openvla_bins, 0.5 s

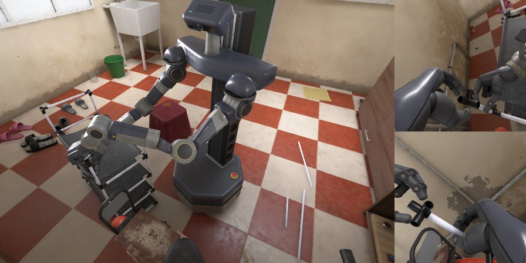R -469 199 890, 65 54 -54, -76 44 -47, 8, tips 15 34 124, 23 57 125, 7 58 125, -11 43 56, -22 42 51. L -461 123 816, -7 75 66, 100 7 2, 34, tips 15 -22 125, 23 -72 125, 7 -71 125, -10 -40 66, -21 -39 60. Base. Camera 1392, 1 -74 -67

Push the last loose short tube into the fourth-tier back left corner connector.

128 128 128 128 128 128 86 128 116 129 128 140 128 128 140 129 128 127 131 128 126 129 128 128 128 128 128 128 90 128 128 128 128 128 128 128 128 128 128 128 128 128 128 128 128 128 128
